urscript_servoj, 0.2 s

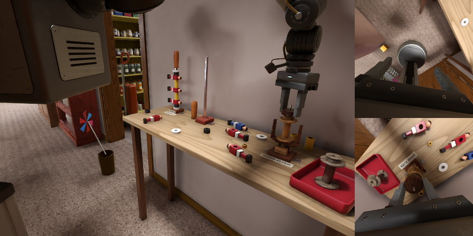R joints 122 29 129 97 32 22 29, 379 -639 902, -1 0 -100, 91 41 -1, 44. L joints 137 3 -106 133 -47 26 -137, 314 38 1068, 0 0 -100, 0 -100 0, 110. Torso joints 715. Camera -251 -378 1081, 93 15 -33, 16 -99 -1
servoj([2.1274, 0.5004, 2.2588, 1.6968, 0.5587, 0.3845, 0.4997]) # right
rq_move(152) # right
servoj([2.3965, 0.0572, -1.8574, 2.3174, -0.8266, 0.4507, -2.3986]) # left
rq_move(0) # left
set_torso([0.715])

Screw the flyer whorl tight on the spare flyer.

servoj([2.1769, 0.5326, 2.3141, 1.7106, 0.4546, 0.3897, 0.9602]) # right
rq_move(166) # right
